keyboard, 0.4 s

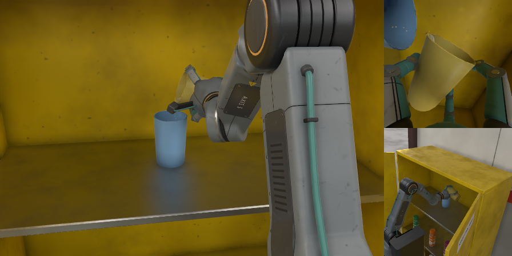R 30 253 933, -17 0 98, 33 -94 6, 85, tips 0 -63 146, 35 28 146, -35 25 146. Camera 459, 1 37 93, 100 -2 0

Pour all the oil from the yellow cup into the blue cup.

> a7 s2 i2 l9 x15
